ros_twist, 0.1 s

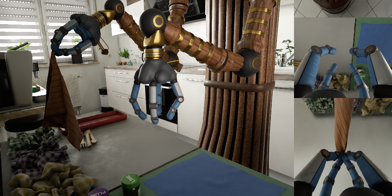R 824 -135 1129, 85 0 -53, 38 71 60, 7, tips 0 -14 177, 7 -2 174, 1 13 175, -10 1 175. L 614 141 903, 0 0 -100, -70 71 0, 64, tips 0 42 179, 42 0 179, 0 -42 179, -42 0 179. Base. Camera 1007 630 1100, -58 -79 -22, -80 60 -5

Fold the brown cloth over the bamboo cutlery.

right_twist: {linear: {x: -0.002, y: 0.026, z: 0.030}, angular: {x: 0.02, y: -0.09, z: 0.00}}
right_gripper: {position: 0.000}
right_thumb: {thumb_x: 0.000, thumb_y: 0.000, thumb_z: 0.000}
right_index: {index_x: 0.000, index_y: 0.000, index_z: 0.000}
right_middle: {middle_x: 0.000, middle_y: 0.000, middle_z: 0.000}
right_ring: {ring_x: 0.000, ring_y: 0.000, ring_z: 0.000}
left_twist: {linear: {x: 0.000, y: 0.000, z: 0.000}, angular: {x: 0.00, y: 0.00, z: 0.00}}
left_gripper: {position: 0.065}
left_thumb: {thumb_x: 0.000, thumb_y: 0.000, thumb_z: 0.000}
left_index: {index_x: 0.000, index_y: 0.000, index_z: 0.000}
left_middle: {middle_x: 0.000, middle_y: 0.000, middle_z: 0.000}
left_ring: {ring_x: 0.000, ring_y: 0.000, ring_z: 0.000}
cmd_vel: {linear: {x: 0.000, y: 0.000}, angular: {z: 0.00}}
